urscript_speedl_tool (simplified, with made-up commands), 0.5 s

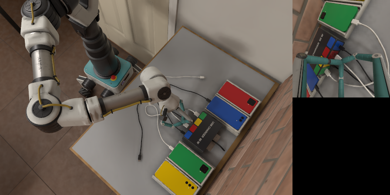R 108 948 235, 45 81 -37, -62 58 52, 0, tips 0 -3 164, 7 3 168, -6 3 168. Camera 955, -6 93 36, 100 6 0

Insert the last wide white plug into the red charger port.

speedl(in_tool([0.000, -0.010, 0.006, 0.00, 0.00, 0.00]), a=5)
rq_move(241)
set_thumb([0.000, 0.010, -0.010])
set_index([-0.010, -0.007, -0.010])
set_middle([0.010, -0.007, -0.010])
